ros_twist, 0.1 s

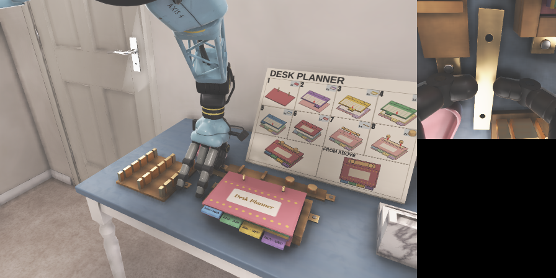R 805 -108 4, -5 -1 -100, -99 -13 5, 15, tips 0 -21 157, 30 112 167, 0 17 159, -30 116 164. Base. Camera 293 -522 450, 68 57 -46, 63 -77 -2

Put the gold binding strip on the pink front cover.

twist: {linear: {x: 0.002, y: 0.002, z: 0.015}, angular: {x: 0.00, y: 0.00, z: 0.00}}
gripper: {position: 0.000}
thumb: {thumb_x: 0.000, thumb_y: 0.014, thumb_z: -0.006}
index: {index_x: 0.000, index_y: -0.017, index_z: 0.013}
middle: {middle_x: 0.000, middle_y: -0.017, middle_z: -0.008}
ring: {ring_x: 0.000, ring_y: -0.018, ring_z: 0.009}
cmd_vel: {linear: {x: 0.000, y: 0.000}, angular: {z: 0.00}}
